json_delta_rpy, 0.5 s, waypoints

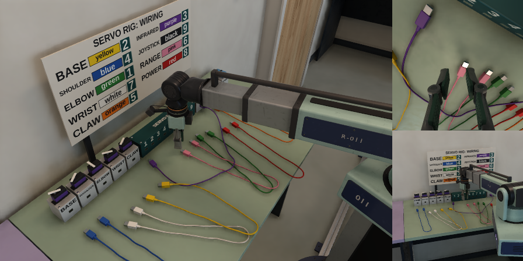R 335 -610 872, -1 0 -100, -69 -73 1, 28. Base. Camera 752 72 1608, -44 -62 -65, -81 58 1

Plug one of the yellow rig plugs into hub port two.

{"arm": {"position": {"x": 121.3, "y": 87.2, "z": -2.9}, "rotation": {"roll": 0.4, "pitch": -0.3, "yaw": 13.5}, "grip": 0.30}, "base": {"forward": -0.2, "left": -0.1, "turn_left": 0.0}}
